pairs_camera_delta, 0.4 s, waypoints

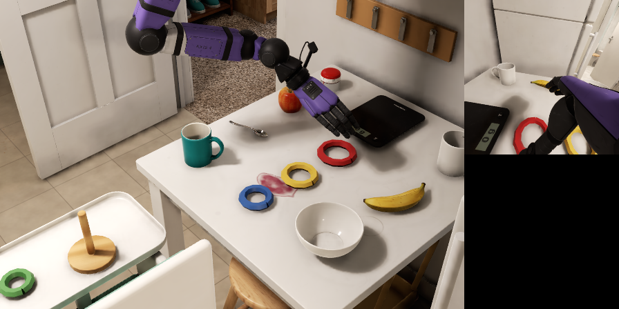R 273 -95 1520, 52 55 65, 46 47 -76, 93, tips 14 -23 115, 21 117 111, 4 118 115, -13 118 111, -29 113 89. Base. Camera 1001, -3 -79 -62

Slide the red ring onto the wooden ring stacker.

position x=-2 y=+50 z=+35 rotation rx=+0.0 ry=+1.2 rz=+1.0 thumb thumb_x=+1 thumb_y=+1 thumb_z=+0 index index_x=+0 index_y=+0 index_z=+0 middle middle_x=+0 middle_y=-1 middle_z=+0 ring ring_x=+0 ring_y=-1 ring_z=+1 little little_x=+0 little_y=-1 little_z=+1 | base forward=+0 left=+0 turn_left=+0.0
